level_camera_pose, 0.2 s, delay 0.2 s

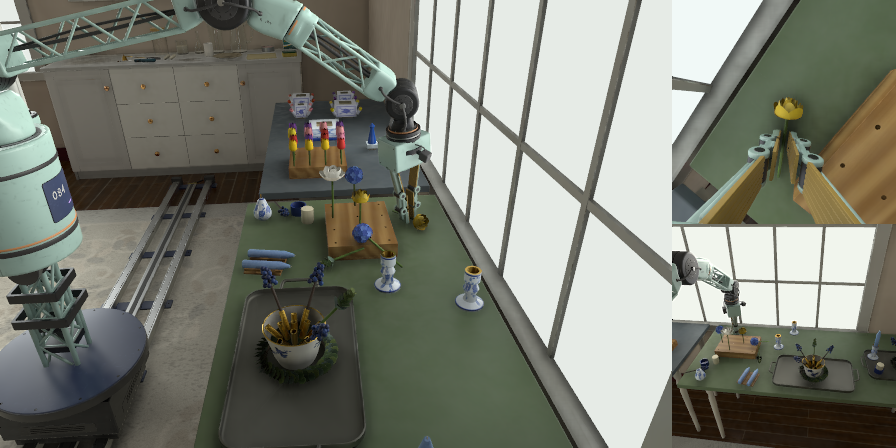R 189 661 1270, 10 99 8, -84 12 -53, 14. Base. Camera 689, -1 48 88, 100 3 0
R547665568510599508416512447014 B500500500

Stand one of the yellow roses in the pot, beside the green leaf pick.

R547665568510599508416513447000
